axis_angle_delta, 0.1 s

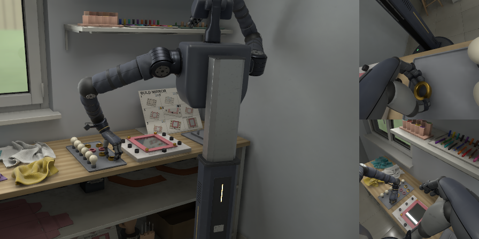R 287 -29 1459, -32 38 -87, 76 65 0, 96, tips 15 -12 123, 21 106 124, 4 106 125, -13 107 122, -28 104 102. L 312 401 780, 0 0 -100, 69 72 0, 34, tips 15 -21 125, 24 -70 125, 6 -70 125, -10 -40 66, -22 -39 59. Base. Camera -1414 618 1503, 91 -30 -28, -30 -95 5

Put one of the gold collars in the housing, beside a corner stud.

right position: 0.0 0.0 0.0; thumb: 0.0 0.0 0.0
left position: 0.0 -0.1 1.0; rotation: -0.77 0.63 -0.11 0.1; gripper: 2.0; thumb: 0.0 -0.1 0.0; index: 0.0 -0.1 0.0; middle: 0.0 0.1 0.0; ring: -0.1 0.0 0.0; little: 0.0 0.0 0.0
base: 0.0 0.0 0.0
